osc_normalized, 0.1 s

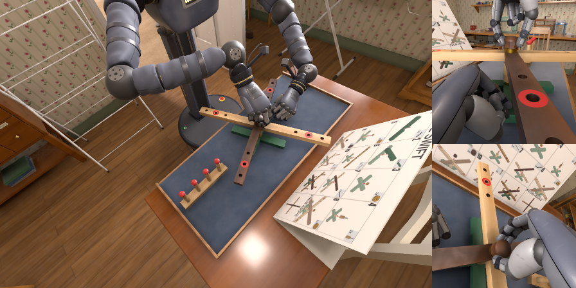R 574 -144 129, 1 0 -100, 99 -13 1, 22, tips 15 29 124, 24 65 125, 6 67 125, -10 41 57, -22 41 52. L 549 -55 35, -33 -68 -66, -62 68 -39, 0, tips 21 -44 80, 17 -48 125, 6 -44 75, -10 -40 67, -22 -39 60. Base. Camera 835 -473 659, -47 26 -85, 66 73 -14

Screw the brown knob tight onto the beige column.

[0.000, 0.004, 0.000, 0.000, -0.004, -0.109, 0.85, 0.000, 0.000, 0.000, 0.000, 0.000, 0.000, 0.000, 0.000, 0.000, 0.002, 0.011, -0.005, 0.000, 0.000, 0.000, 0.000, 0.000, 0.000, 0.000, 0.000, 0.000, 1.00, 0.000, 0.000, 0.000, 0.000, 0.000, 0.000, 0.000, 0.000, 0.000, 0.000, 0.000, 0.000, 0.000, 0.000, 0.000, 0.000, 0.000, 0.000]
